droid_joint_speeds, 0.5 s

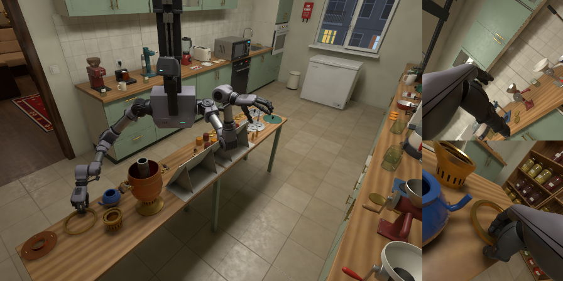R joints -4 47 97 43 -46 6, 497 -515 18, 14 0 -99, 99 1 14, 32, tips 15 23 125, 23 70 125, 5 70 125, -11 40 66, -27 38 60. L joints 72 17 118 137 110 165, 511 433 624, 27 67 -69, -50 -51 -69, 96, tips 15 12 123, 26 -105 124, 5 -106 125, -16 -106 122, -40 -102 103. Torso joints 366. Base. Camera 1442 101 1117, -83 9 -55, 9 100 4

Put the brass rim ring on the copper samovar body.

[0.01, -0.01, -0.01, 0.00, -0.01, -0.01, 0.85, 0.000, 0.015, 0.000, -0.001, -0.018, 0.000, 0.000, -0.019, 0.000, 0.000, 0.000, 0.000, 0.000, 0.000, 0.000, 0.00, 0.00, 0.00, 0.00, 0.00, 0.00, 0.00, 0.000, 0.000, 0.000, 0.000, 0.000, 0.000, 0.000, 0.000, 0.000, 0.000, 0.000, 0.000, 0.000, 0.000, 0.000, 0.000, 0.000, 0.000, 0.000]
